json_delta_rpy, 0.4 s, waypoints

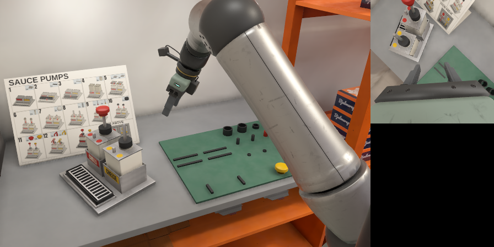R 655 99 1033, 27 31 -91, 75 -66 0, 62. Camera -176 382 1458, 81 -32 -48, -37 -93 -1

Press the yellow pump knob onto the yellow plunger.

{"arm": {"position": {"x": -63.7, "y": -128.3, "z": -34.2}, "rotation": {"roll": -3.2, "pitch": 2.7, "yaw": -2.0}}}
